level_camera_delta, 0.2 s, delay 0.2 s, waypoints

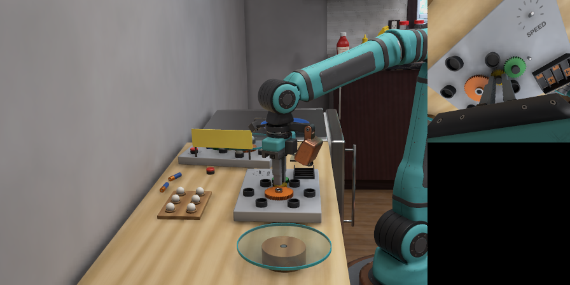R 149 478 1265, -1 100 -1, 53 1 85, 15. Camera 1392, -2 28 96, 100 6 0

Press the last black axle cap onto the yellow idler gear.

R500503500500501499485
